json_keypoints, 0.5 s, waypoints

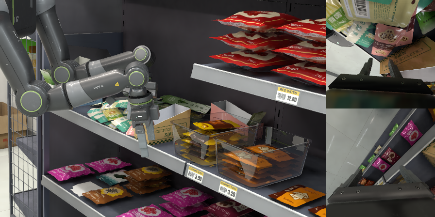R 576 -184 794, 18 10 -98, 2 99 11, 110. L 504 89 796, -2 -36 -93, 100 -4 0, 46. Camera 747 -1667 1287, -9 96 -25, 99 10 5
{"right": {"points": [553.9, -195.9, 911.0, 574.4, -248.6, 786.7, 577.3, -119.3, 800.4]}, "left": {"points": [506.4, 132.1, 908.2, 537.4, 88.2, 796.0, 471.4, 90.6, 796.2]}}

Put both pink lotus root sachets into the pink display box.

{"right": {"points": [554.1, -195.8, 910.5, 574.5, -248.5, 786.3, 577.4, -119.3, 799.9]}, "left": {"points": [506.3, 132.7, 866.7, 537.6, 89.0, 754.5, 471.6, 91.3, 754.5]}}
